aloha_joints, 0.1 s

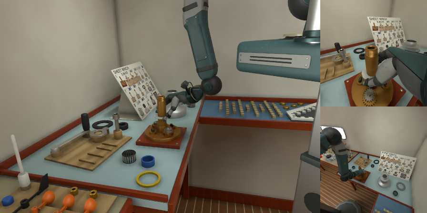R joints -31 68 127 -74 53, 441 268 108, 18 66 -73, 98 -16 10, 59, tips 15 8 125, 21 80 125, 4 84 125. Torso joints 814. Base. Camera -307 670 408, 84 -45 -30, -48 -88 -4
[-0.535, 1.186, 2.225, -1.291, 0.920, 0.62, 0.015, 0.008, 0.125, 0.021, 0.080, 0.125, 0.004, 0.084, 0.125, 0.814, 0.000, 0.000, 0.000]

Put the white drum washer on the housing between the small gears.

[-0.534, 1.262, 2.170, -1.310, 0.919, 0.46, 0.015, 0.011, 0.125, 0.021, 0.080, 0.125, 0.004, 0.080, 0.125, 0.814, 0.000, 0.000, 0.000]
